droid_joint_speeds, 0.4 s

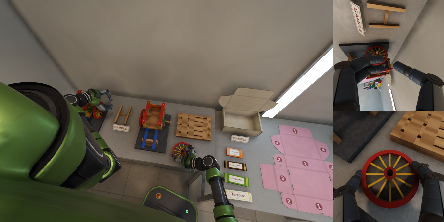R joints -26 -7 77 59 -64 23, 410 68 843, 50 50 -71, 75 -65 6, 113, tips 0 -66 146, 12 58 149, -12 70 146. L joints 63 9 91 61 -75 144, 442 553 1039, 45 -41 -80, 88 37 31, 19, tips 0 19 129, 12 -18 131, -12 -18 131. Torso joints 794. Base. Head 25 57. Camera 96 31 1786, 49 23 -84, 42 -91 0

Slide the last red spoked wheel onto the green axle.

[0.00, 0.00, 0.00, 0.00, 0.00, 0.00, 0.22, 0.000, -0.002, 0.000, 0.000, 0.003, -0.001, 0.000, -0.002, 0.001, 0.00, 0.00, 0.00, 0.00, 0.00, 0.00, 0.12, 0.000, 0.123, 0.046, 0.000, -0.123, 0.044, 0.000, -0.125, 0.044, 0.000, 0.000, 0.000, 0.000, 0.00, 0.00]
